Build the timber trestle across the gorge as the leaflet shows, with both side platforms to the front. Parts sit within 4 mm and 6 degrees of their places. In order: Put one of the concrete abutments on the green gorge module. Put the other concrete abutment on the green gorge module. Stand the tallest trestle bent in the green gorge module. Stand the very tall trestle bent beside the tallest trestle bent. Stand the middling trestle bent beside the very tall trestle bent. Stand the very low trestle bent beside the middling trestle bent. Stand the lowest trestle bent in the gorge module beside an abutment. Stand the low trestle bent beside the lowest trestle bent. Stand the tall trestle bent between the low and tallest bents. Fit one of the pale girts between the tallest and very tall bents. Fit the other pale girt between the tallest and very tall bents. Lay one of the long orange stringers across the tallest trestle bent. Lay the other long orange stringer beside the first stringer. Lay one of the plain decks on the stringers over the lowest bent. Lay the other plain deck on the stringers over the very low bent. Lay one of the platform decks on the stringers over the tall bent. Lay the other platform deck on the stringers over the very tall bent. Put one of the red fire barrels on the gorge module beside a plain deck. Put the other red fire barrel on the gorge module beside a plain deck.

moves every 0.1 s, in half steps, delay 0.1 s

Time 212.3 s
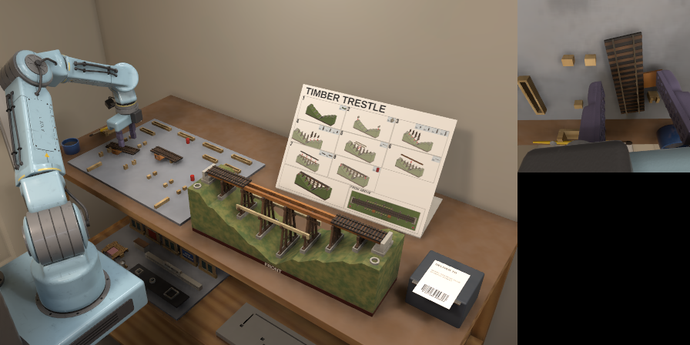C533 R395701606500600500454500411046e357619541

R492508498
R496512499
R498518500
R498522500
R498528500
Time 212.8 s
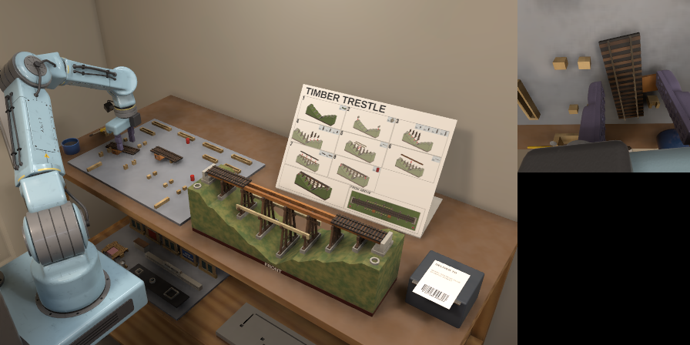C533 R394704605500600500454500411046e356620541

R498530500
R498520498
R499508496
hold
hold
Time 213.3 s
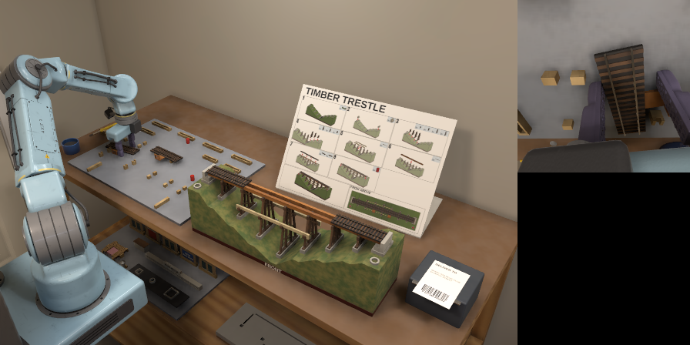C533 R393709605500600500454500411046e355622543

R500500500500500500481
hold
hold
hold
hold
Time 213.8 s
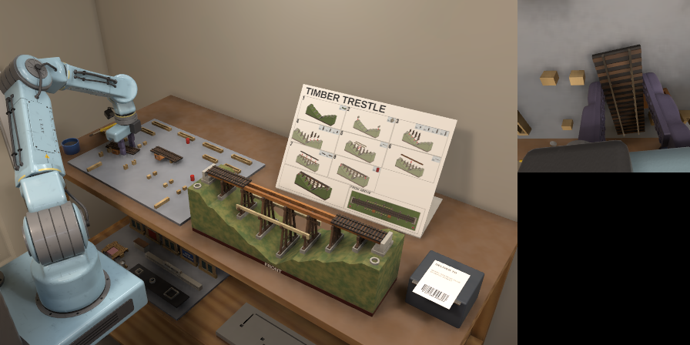C533 R393709605500600500454500411033e355622542

hold
hold
R500500500500500500490
hold
hold
hold
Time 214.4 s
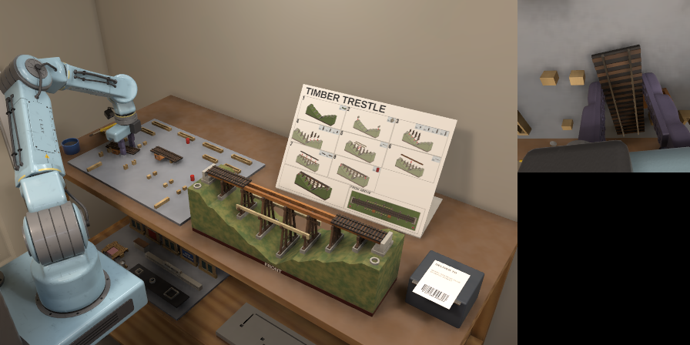C533 R393709605500600500454500411033e355622542

hold
R500480500
R502458498
R515442485
R533436468e512456472
R553436450500502500500
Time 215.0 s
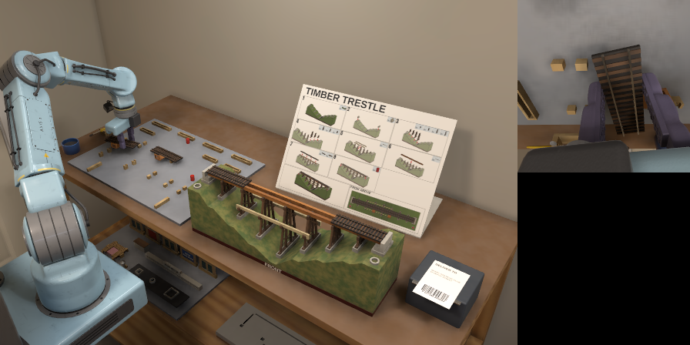C533 R395700603500600500454500411033e357615538

R563444439
R573452433498504500500
R573456431
R575458432500502500500
R573462431500502500500
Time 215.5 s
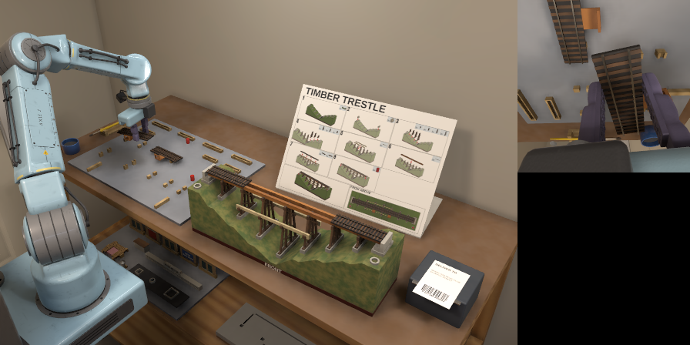C533 R412687587500600500452500412033e364603530

R573464431e535464470
R575464430500504500500e537468469
R575464430e541470468
R575466430498502500500
R576466428498502500500
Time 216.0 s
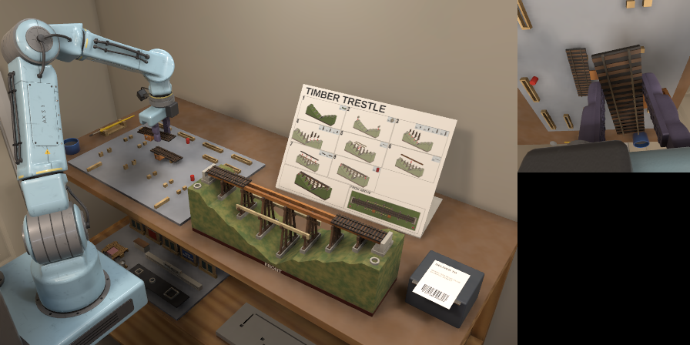C533 R432677568500600501450500413033e375593520

R575470430500502500500
R578472428500504500500
R578474428
R578478426
R576480428500502500500
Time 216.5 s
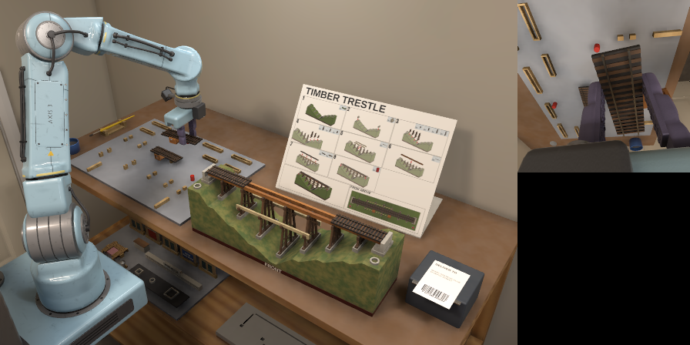C533 R453668548499600500448500415033e388587512

R578482426500504500500
R578486428e544500495
R581488425498502498500
R578492426
R579494424500504500500
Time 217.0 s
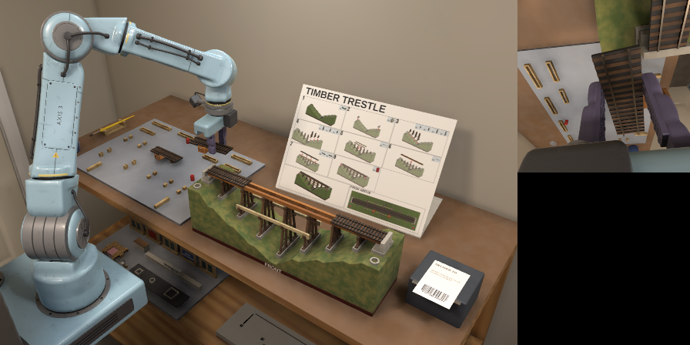C533 R475664529499600500446500416033e401586508

R578496426
R580498426500502500500
R581500425500502500500
R581504425
R578504426500504498500
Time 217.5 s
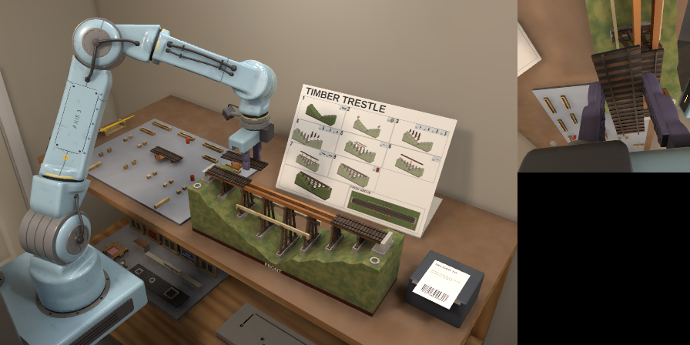C533 R497663508499600500444499417033e419589506

R579504424e573530490
R579504424500502500500
R576506428500502500500
R576508426500504500500
R568510434
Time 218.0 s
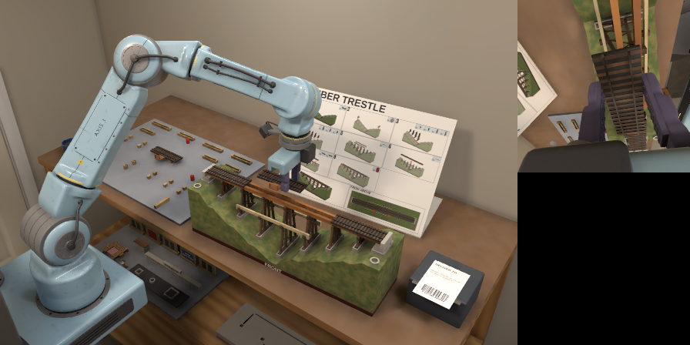C533 R518664488499600500443500418033e441597502

R558514444
R538520465
R515524487500502498500
R504516499
hold
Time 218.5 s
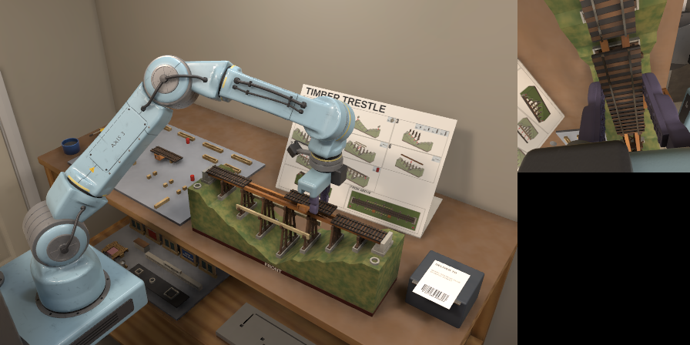C533 R531669475499600501441500419033e454605495

hold
hold
R498502500
R498506500
R500510500
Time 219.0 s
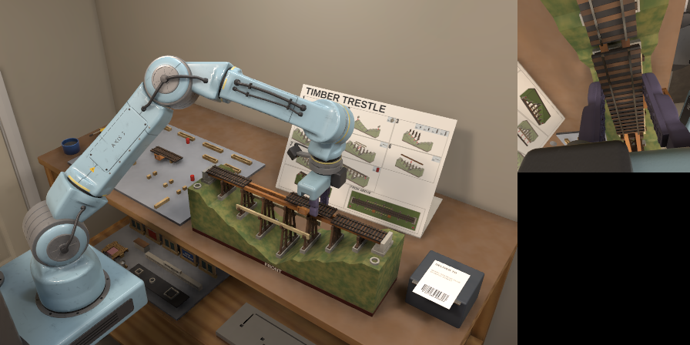C533 R531670475499600500441500419033e454605496

R500514500
R502510498
R502504498
R502502498
R500504498
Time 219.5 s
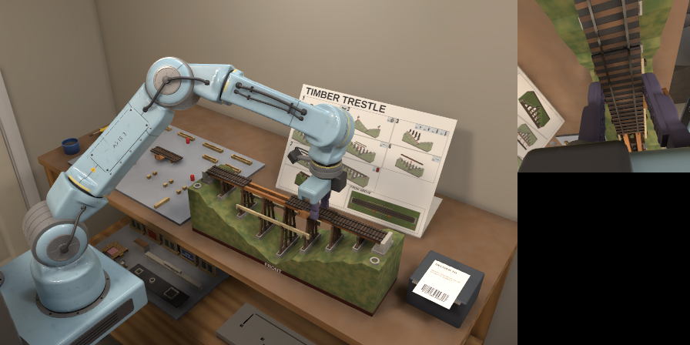C533 R532672475499600501441500419033e455606496

hold
hold
hold
R500500502500500500513
R502500502
hold
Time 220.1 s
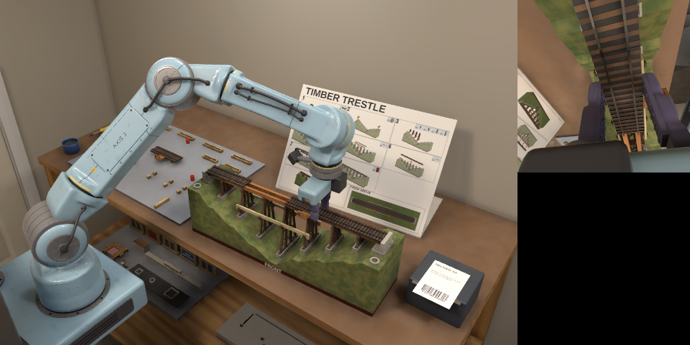C533 R532673475499600500441500419034e455606496

hold
hold
hold
R504500501
R505494503
R505472503
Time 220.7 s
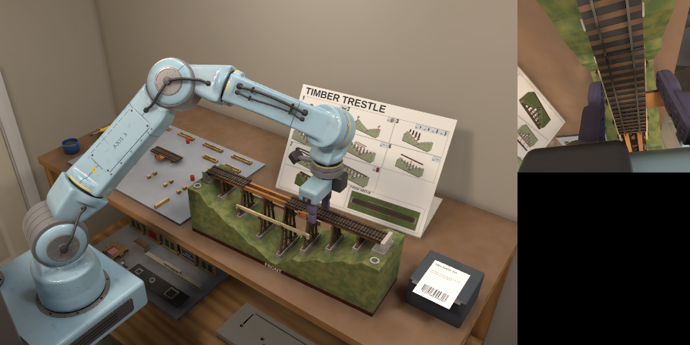C533 R532673475499600501441500419046e455607496

R500450502
R487438514
R473440531500500500497
R452454556e447468528
R437470571e433466539
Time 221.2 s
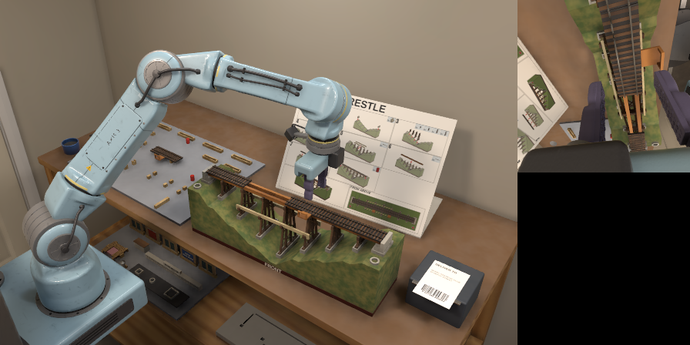C533 R527658482499600500441500419043e447600497

R430484582500502500500
R429494579
R429500579
R428506581
R428512583
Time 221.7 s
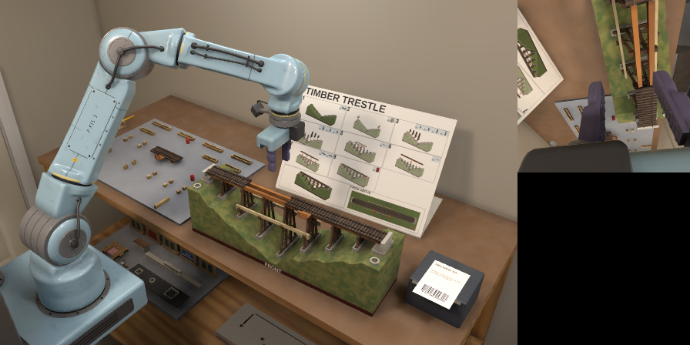C533 R509656502500600500440500420043e431593505

R428516583e435490530
R431520580500502500500
R431522580
R429526579
R431528580
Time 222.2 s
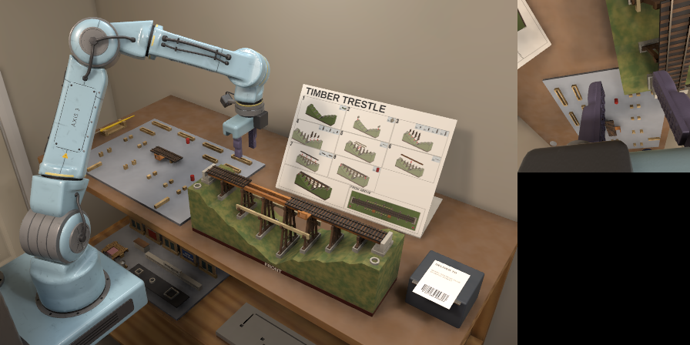C533 R489661524500600500439500421043e413590512

R433532578
R431534580
R429534579500502502500e452514535
R431534578e452518537
R434536576e454520534
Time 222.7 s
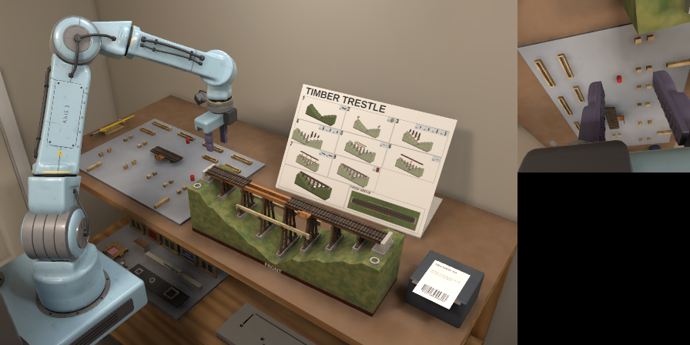C533 R470670546500600500439500421043e400592519

R434536576e455522532
R431536578
R431536578
R434534576
R433536578500502500500
